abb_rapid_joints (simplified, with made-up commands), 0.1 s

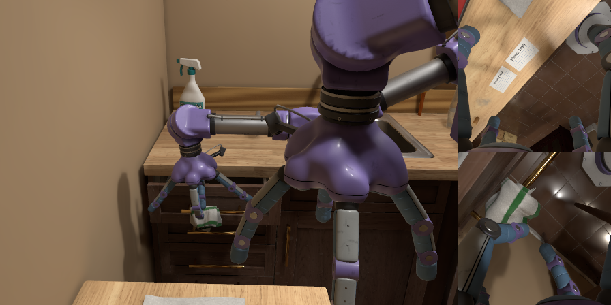R joints 57 -6 34 36 -120 -50, 732 -191 844, -12 -4 -99, -10 99 -2, 31, tips 0 -25 179, 145 0 158, 0 25 179, -145 0 158. L joints -5 133 120 -75 77 -88, 444 406 1149, 0 0 -100, 0 -100 0, 195, tips 0 110 179, 110 0 179, 0 -110 179, -110 0 179. Camera 510 821 1456, 13 -91 -39, -99 -14 0
T_ROB_R: MoveAbsJ [56.5,-6.1,33.6,36.3,-120.4,-49.6], v10, fine, tool0;
T_ROB_R: g_MoveTo 30.8;
T_ROB_R: Set_thumb [0.0,-25.1,179.2];
T_ROB_R: Set_index [145.3,0.0,158.3];
T_ROB_R: Set_middle [-0.3,25.3,178.9];
T_ROB_R: Set_ring [-145.3,0.0,158.3];
T_ROB_L: MoveAbsJ [-5.4,132.7,120.3,-75.3,76.8,-87.5], v10, fine, tool0;
T_ROB_L: g_MoveTo 195.4;
T_ROB_L: Set_thumb [0.0,109.8,178.8];
T_ROB_L: Set_index [109.9,0.0,178.8];
T_ROB_L: Set_middle [0.0,-109.9,178.8];
T_ROB_L: Set_ring [-109.9,0.0,178.8];

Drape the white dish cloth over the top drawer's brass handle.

T_ROB_R: MoveAbsJ [51.7,-6.5,45.8,44.6,-130.9,-43.6], v500, fine, tool0;
T_ROB_R: g_MoveTo 30.6;
T_ROB_R: Set_thumb [0.0,-24.9,179.2];
T_ROB_R: Set_index [146.3,0.0,157.6];
T_ROB_R: Set_middle [-0.2,25.1,178.9];
T_ROB_R: Set_ring [-146.3,0.0,157.6];
T_ROB_L: MoveAbsJ [-5.4,132.8,120.3,-75.3,76.7,-87.5], v10, fine, tool0;
